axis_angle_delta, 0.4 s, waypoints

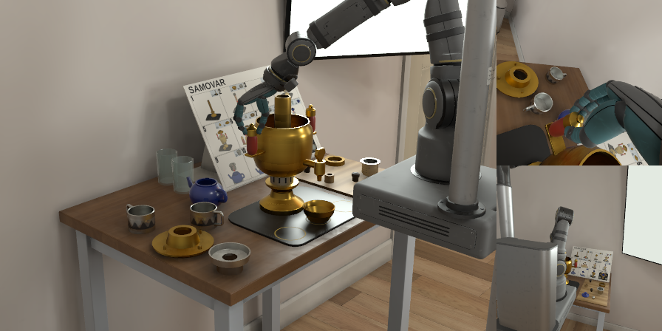R 441 209 234, 0 0 -100, 84 54 0, 17, tips 12 25 104, 20 54 105, 5 55 105. Base. Camera -634 1365 730, 64 -68 -35, -73 -68 -1

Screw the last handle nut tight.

position: 0.1 0.0 0.1; rotation: 0.04 0.78 0.63 0.4; gripper: 2.2; thumb: 0.0 -0.3 0.0; index: 0.0 0.3 0.0; middle: 0.0 0.3 0.0
base: 0.0 0.0 0.0
